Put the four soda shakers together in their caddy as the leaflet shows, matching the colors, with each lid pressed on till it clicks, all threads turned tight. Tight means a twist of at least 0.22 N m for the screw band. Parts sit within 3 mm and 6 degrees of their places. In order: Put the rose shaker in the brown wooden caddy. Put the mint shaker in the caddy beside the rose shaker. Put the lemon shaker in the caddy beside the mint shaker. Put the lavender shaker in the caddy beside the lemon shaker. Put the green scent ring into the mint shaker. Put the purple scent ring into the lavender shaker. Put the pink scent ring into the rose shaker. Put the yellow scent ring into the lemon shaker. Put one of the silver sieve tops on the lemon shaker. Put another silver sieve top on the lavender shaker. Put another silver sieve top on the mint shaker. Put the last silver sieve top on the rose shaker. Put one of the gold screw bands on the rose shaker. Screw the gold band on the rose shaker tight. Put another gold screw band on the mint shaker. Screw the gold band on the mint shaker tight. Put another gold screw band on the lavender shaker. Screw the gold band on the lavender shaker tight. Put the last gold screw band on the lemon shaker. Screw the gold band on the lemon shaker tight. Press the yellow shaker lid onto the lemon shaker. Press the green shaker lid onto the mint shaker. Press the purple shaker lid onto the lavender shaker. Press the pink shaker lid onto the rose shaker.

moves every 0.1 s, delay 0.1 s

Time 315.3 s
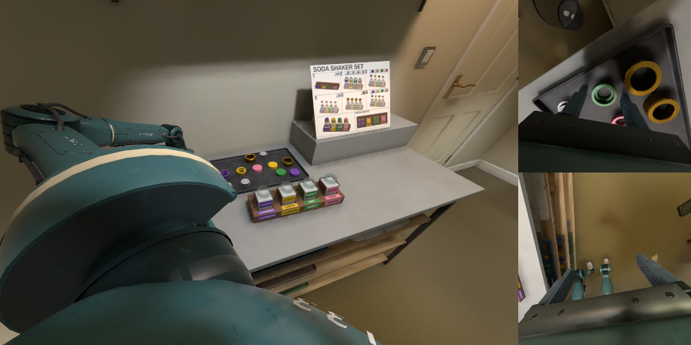C540 R632559256500600500559500419110e612515184 L427623385500600500543500590052e407535321 E554540

hold
hold
hold
L500498500500500500490
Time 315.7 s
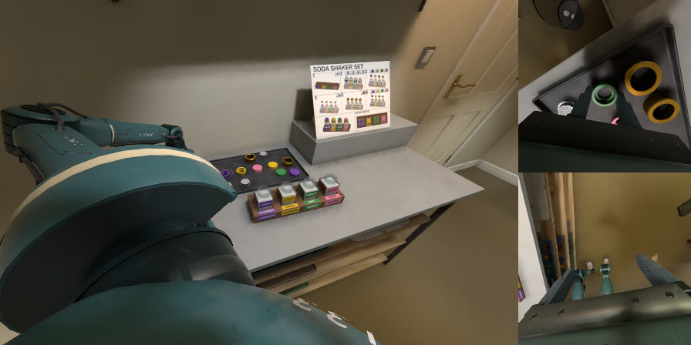C540 R632559256500600500559500419110e612515184 L427623385500600500543500590042e407535321 E554540

L500490500
L502481499
L514474497e496497493
L528471495e498499497
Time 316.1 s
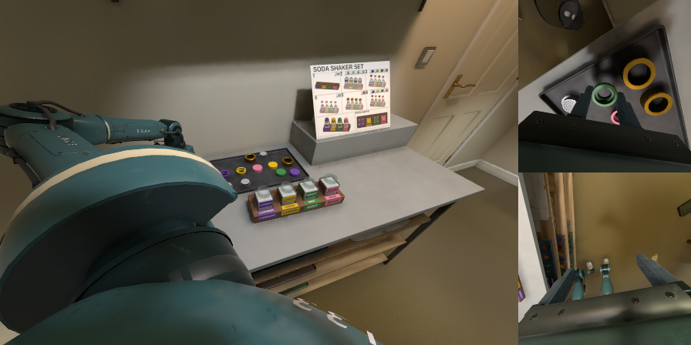C540 R632559256500600500559500419110e613515184 L429616384500600500543500590042e405534318 E554540

L542476492500499501500
L553483490500499503500
L558487489500499503500
L558488489501499503500
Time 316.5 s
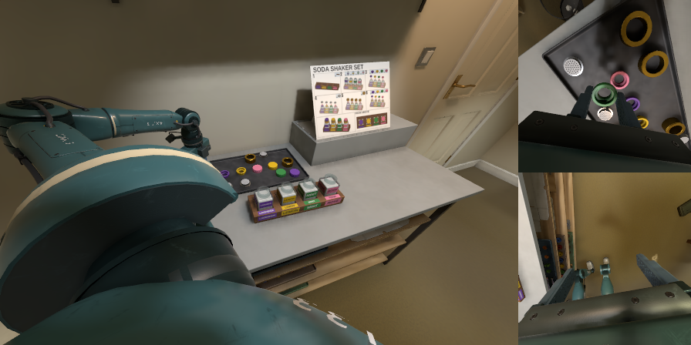C540 R632560256500600500559500419110e612515184 L451607380497600501541500591042e408533322 E554540

L557488489501499503500
L558489489501499503500
L557489489501499503500
L558489489501499503500
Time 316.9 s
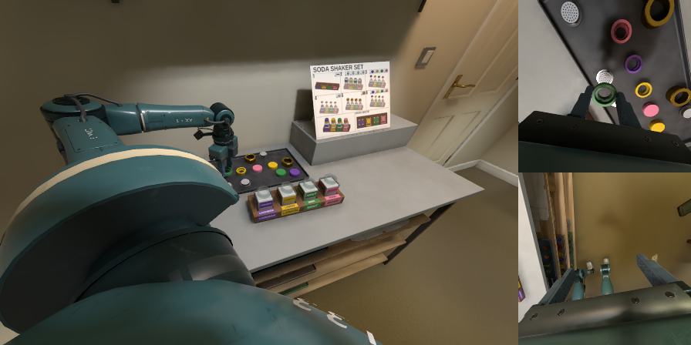C540 R632560256500600500559500419110e613515184 L476602375492600503540500592042e418536334 E554540

L558489489501499503500
L558489489501499503500
L558490489501499503500
L558492489501499503500
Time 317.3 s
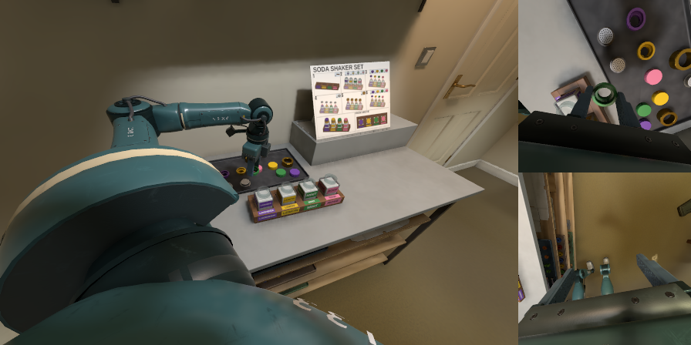C540 R632560256500600500559500419110e613515184 L502598370487599505538501592042e437542348 E554540

L558494489502499503500e557507522
L558496489502499503500
L557497489502499503500
L553499490501499503500
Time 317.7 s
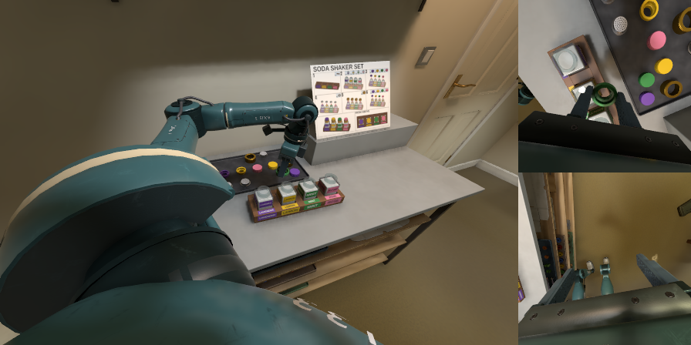C540 R632559256500600500559500419110e612515184 L528596365482598507536500593042e463544355 E554540

L541500492502499502500
L528500494502499502500
L514500497
hold
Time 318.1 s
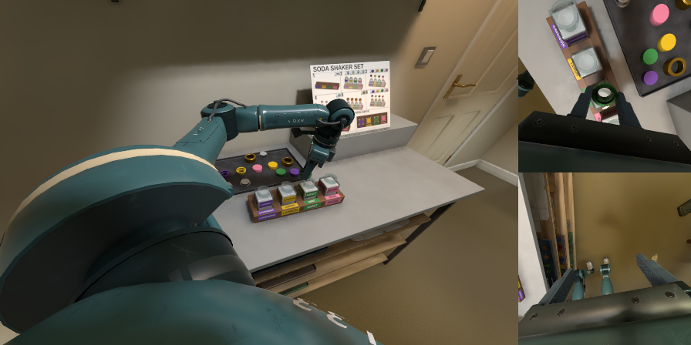C540 R632559256500600500559500419110e612515184 L541596362479597508535500594042e479545355 E554540

hold
hold
hold
hold
L507504498
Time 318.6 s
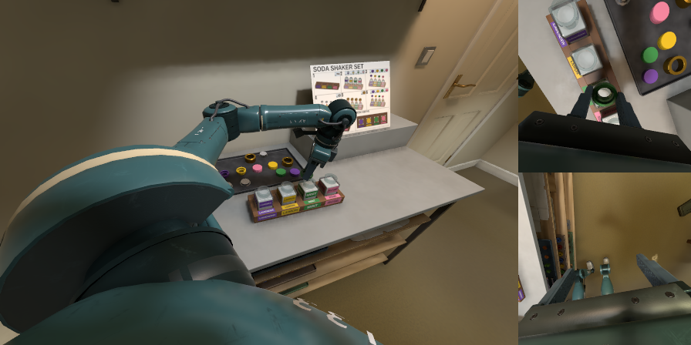C540 R632559256500600500559500419110e612515184 L541596362479597508535500594042e478545355 E554540

L512508496
L510508497
L505506499
L503503499
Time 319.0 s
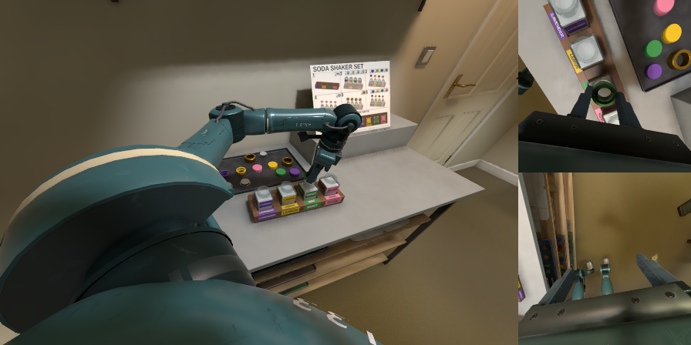C540 R632559256500600500559500419110e612515184 L545599361479597508535500594042e482547355 E554540

L505501498
L504500499500500499500
L501501500500500497500
L499503500497500492500
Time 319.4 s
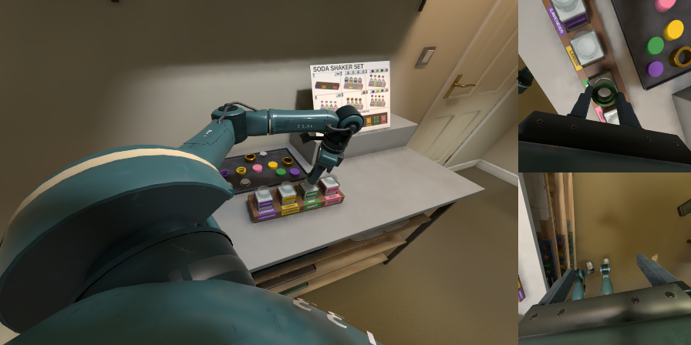C540 R632559256500600500559500419110e612515184 L547599360481598508535499594042e482547355 E554540

L498505501495500487500
L498505501495500487500
L498504501496500489500
hold
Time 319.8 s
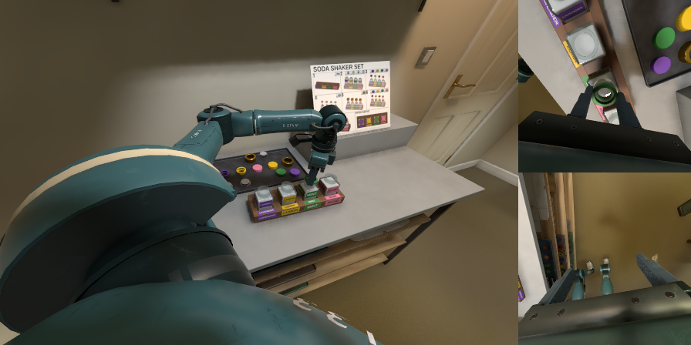C540 R632559256500600500559500419110e613515184 L546601361499600501535499594042e472548355 E554540

L499501500499500498500
hold
L500500500
L500500500500500500513
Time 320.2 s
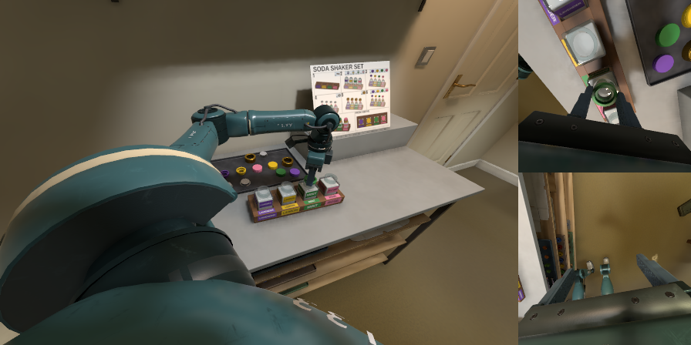C540 R632559256500600500559500419110e613515184 L546601361501600500535500594042e471549355 E554540

hold
hold
hold
hold
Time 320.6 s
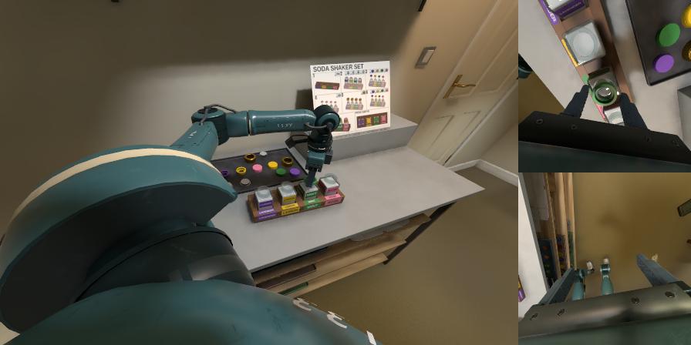C540 R632559256500600500559500419110e612515184 L545601361501600500535500594055e471549355 E554540

hold
L497490501
L491481504500500500503
L475484511
L457493518
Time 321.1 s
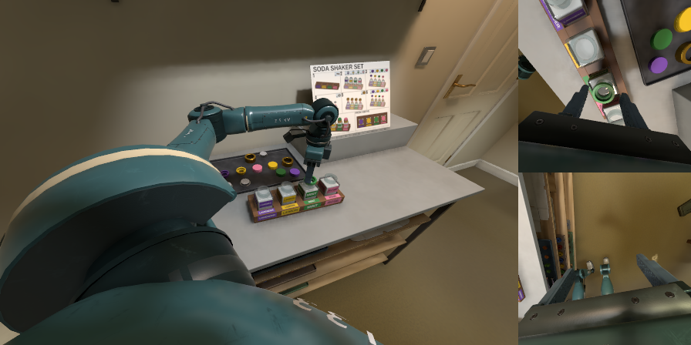C540 R632559256500600500559500419110e612515184 L540596363501600501535499594058e465546355 E554540

L446502522
L442509524
L440515524
L441518524
